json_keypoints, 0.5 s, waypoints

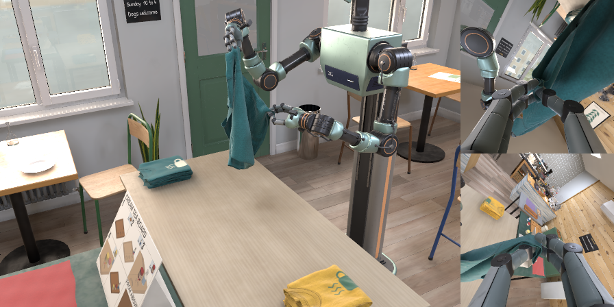R 611 -52 691, 45 83 -33, 60 -1 80, 0, tips 0 -5 146, 12 4 146, -12 6 149. L 493 40 436, 38 -93 -2, 78 33 -54, 0, tips 0 6 147, 12 -6 148, -12 -4 147. Base. Camera 1297 1444 1035, -36 -83 -43, -91 42 -4
{"right": {"points": [557.0, -152.2, 730.0, 604.8, -52.2, 683.0, 616.7, -52.3, 699.0], "thumb": [0.0, -5.1, 146.5], "index": [11.5, 4.0, 146.5], "middle": [-11.5, 6.1, 148.8]}, "left": {"points": [447.2, 151.1, 438.2, 500.3, 43.2, 431.0, 484.7, 36.7, 441.8], "thumb": [0.0, 5.7, 146.6], "index": [11.5, -6.0, 148.2], "middle": [-11.5, -4.4, 147.3]}, "base": [0.0, 0.0, 0.000]}

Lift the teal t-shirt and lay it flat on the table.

{"right": {"points": [585.3, -198.4, 680.4, 632.7, -100.4, 629.0, 645.4, -100.4, 644.5], "thumb": [0.0, 21.6, 130.2], "index": [11.5, -14.2, 136.8], "middle": [-11.5, -18.1, 135.8]}, "left": {"points": [450.6, 172.7, 491.9, 486.5, 59.0, 475.4, 478.8, 55.7, 493.5], "thumb": [0.0, -21.4, 130.3], "index": [11.5, 16.9, 136.5], "middle": [-11.5, 15.4, 136.3]}, "base": [0.0, -0.2, 0.000]}
